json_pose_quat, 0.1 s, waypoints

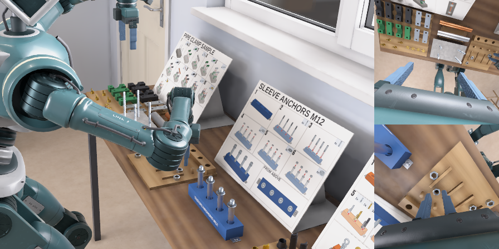R 446 -126 809, -1 -1 -100, -88 48 1, 26. L 401 253 1089, 0 0 -100, 0 -100 0, 110. Base. Camera -84 -1330 1547, 38 82 -42, 92 -40 4
{"right": {"position": [0.446, -0.126, 0.809], "rotation": [0.007, 0.508, -0.861, 0.001], "gripper": 0.026}, "left": {"position": [0.401, 0.253, 1.089], "rotation": [0.000, 1.000, 0.001, 0.000], "gripper": 0.110}, "base": [0.000, 0.000, 0.000]}

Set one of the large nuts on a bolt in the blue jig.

{"right": {"position": [0.446, -0.126, 0.784], "rotation": [0.007, 0.523, -0.852, 0.001]}}
